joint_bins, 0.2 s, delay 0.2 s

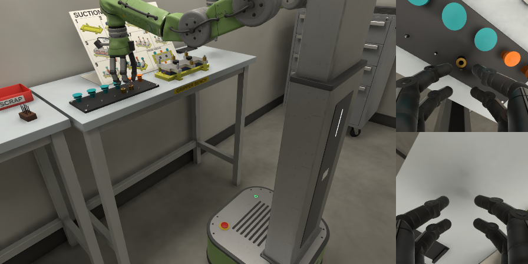R joints 9 10 56 43 126 140 -14, 573 -278 955, 0 0 -100, -64 77 0, 33, tips 19 -24 147, 18 25 147, -18 24 147, -18 -24 147. L joints 17 -20 75 52 129 137 -126, 470 313 920, 0 -1 -100, 53 -85 1, 25, tips 18 21 147, 18 -21 147, -18 -21 147, -18 21 147. Torso joints 755. Base. Camera -378 822 1258, 60 -62 -51, -73 -69 -2

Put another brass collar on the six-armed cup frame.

128 128 128 128 128 128 128 67 128 128 128 128 128 128 128 128 128 128 128 128 128 128 128 128 128 128 128 52 128 128 128 128 128 128 128 128 128 128 128 128 128 128 128 128
